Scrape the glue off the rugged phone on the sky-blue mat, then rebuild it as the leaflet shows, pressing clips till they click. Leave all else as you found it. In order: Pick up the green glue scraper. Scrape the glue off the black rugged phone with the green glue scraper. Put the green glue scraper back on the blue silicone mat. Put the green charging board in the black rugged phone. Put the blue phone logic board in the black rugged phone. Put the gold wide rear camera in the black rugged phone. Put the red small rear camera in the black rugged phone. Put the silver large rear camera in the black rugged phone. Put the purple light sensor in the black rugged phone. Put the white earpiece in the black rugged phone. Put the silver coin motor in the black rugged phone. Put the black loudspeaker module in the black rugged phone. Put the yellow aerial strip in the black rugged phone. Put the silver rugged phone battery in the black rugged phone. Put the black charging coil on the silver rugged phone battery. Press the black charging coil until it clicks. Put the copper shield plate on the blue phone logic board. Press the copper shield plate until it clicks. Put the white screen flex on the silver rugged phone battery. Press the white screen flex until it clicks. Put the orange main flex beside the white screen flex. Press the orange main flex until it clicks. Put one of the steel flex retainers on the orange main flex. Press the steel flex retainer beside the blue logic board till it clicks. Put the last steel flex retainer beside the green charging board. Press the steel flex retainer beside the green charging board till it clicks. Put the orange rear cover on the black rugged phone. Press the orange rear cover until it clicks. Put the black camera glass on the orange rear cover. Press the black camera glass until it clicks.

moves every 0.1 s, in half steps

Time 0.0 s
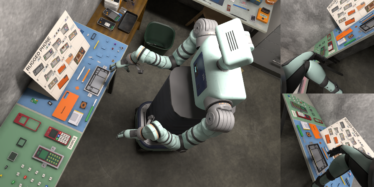C567 R527834416500600500400500497081t513490603i518589604m503590605e607833436 L538825320500600500600500503080t513510603i518411604m503410605e612834315

R503498503 L503496503
R503504501e483502521 L503502503
R501516502e467514560 L501516502e495514489
R502530504e453524583 L501528502e494528487
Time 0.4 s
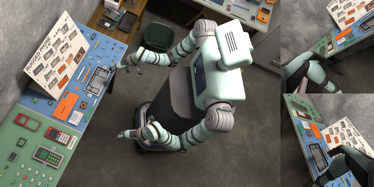C567 R527837416500600501400500497081t513490603i518589604m503590605e605835442 L538828320500600500600500503080t513510603i518411604m503410605e612835315

R502536504e447524588 L502534504e493538488
R502532504e444514583 L502530504e492536486
R502520504e459510551 L503520503e492524482
Le495508478
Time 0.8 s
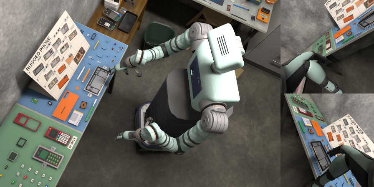C567 R526844416500600501400500497081t513490603i518589604m503590605e597840459 L537835321500600500600500503080t513510603i518411604m503410605e611843313

R504496500
hold
hold
hold
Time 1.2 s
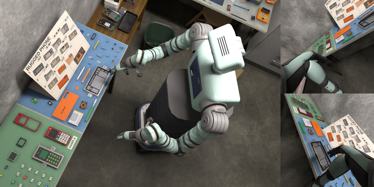C567 R527843416500600500400500497081t513490603i518589604m503590605e597840459 L538834320500600500600500503080t513510603i518411604m503410605e611843312

hold
L498494505501502502500
L495484513500506504500e489492481
L488474527500512509500e480486469
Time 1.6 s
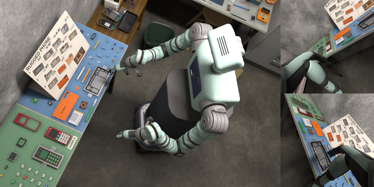C567 R527843416500600500400500497081t513490603i518589604m503590605e597840459 L536832322498600500600502500080t513510603i518411604m503410605e610842310

L481462543501518513500e473478462
L476452556503526516500e464470452
L478446570503532518500e458460444
L487444580503538516500e453450436
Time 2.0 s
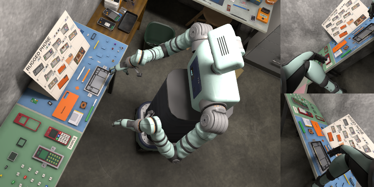C567 R527843416500600500400500497081t513490603i518589604m503590605e597840460 L531822335486599503597514479080t513510603i518411604m503410605e603836301

L498446586504542514500e449434428
L511456587503546507500e451420423
L525466583503546501500e455406421
L538480568501542493500e463392420
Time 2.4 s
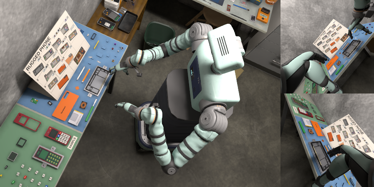C567 R527843416500600500400500497081t513490603i518589604m503590605e597840459 L534814353484598509584518449080t513510603i518411604m503410605e591819286

L548494547502536484500e477378421
L553502523503526477500e493364423
L553504497506512469500e512354427
L548500470510496463500e535352435
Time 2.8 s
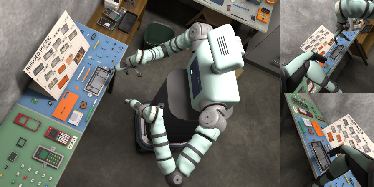C567 R527843416500600500400500497081t513490603i518589604m503590605e597840460 L545816355504599512578504438080t513510603i518411604m503410605e587789270

L539492448515478463500e559352444
L523486427521458467500e584364453
L505494395524436479500e612388462
L495522358513422494500
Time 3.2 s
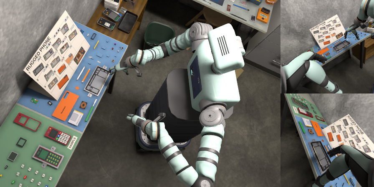C567 R527843416500600500400500497081t513490603i518589604m503590605e597840460 L548815335515594531596494471080t513510603i518411604m503410605e605760259

L501550345494428507500
L514558361481446512500
L525554382475462513500
L536544402472476512500
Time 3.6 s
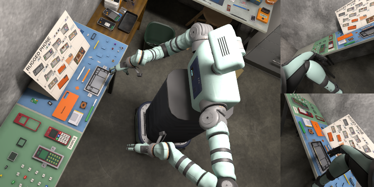C567 R527843416500600500400500497081t513490603i518589604m503590605e597840460 L551827305496598521600502508080t513510603i518411604m503410605e625750257

L546536419474486511500
L550528435477492508500e520462515
L551522452480500504500e505458517
L553520466483506501500e496462517
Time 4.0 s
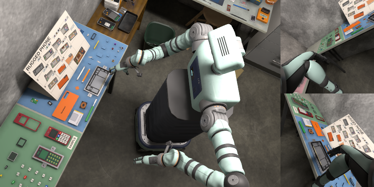C567 R527843416500600500400500497081t513490603i518589604m503590605e597840460 L561833291490599506599509511080t513510603i518411604m503410605e631740261

L553516477488510498500e495468518
L552516489491512495500e489472516
L548514495494512492500e485476515
L544510501496512491500e484480513
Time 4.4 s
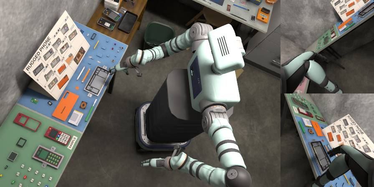C567 R527843416500600500400500497081t513490603i518589604m503590605e597840460 L571837288495600501600505502080t513510603i518411604m503410605e629732265

L540510502497512493500e482486510
L535508505499510494500e483490507
L526504504499506494500e487496506
L519502503498504494500e492500501
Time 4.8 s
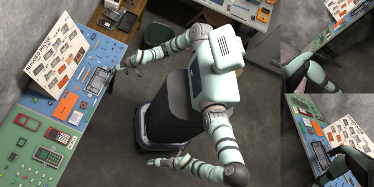C567 R527843416500600500400500497081t513490603i518589604m503590605e597840460 L577839288499600500600501495080t513510603i518411604m503410605e626729268

Le495502498
L505498502
hold
hold
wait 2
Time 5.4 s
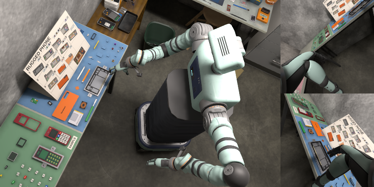C567 R527843416500600500400500497081t513490603i518589604m503590605e597840460 L578839288500600500600500495080t513510603i518411604m503410605e626728268

R501490497500490500500
R501482487500476500500
R498478475500458500500
R495480463498442501500
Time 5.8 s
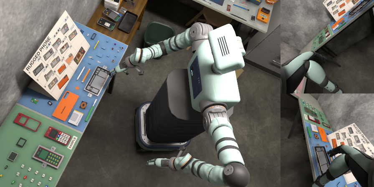C567 R526840411500600501404500474081t513490603i518589604m503590605e593838461 L578839288500600500600500495080t513510603i518411604m503410605e626728268

R494488450498432501500
R495496443498428501500
R495498448497430499500
R496498456497436499500
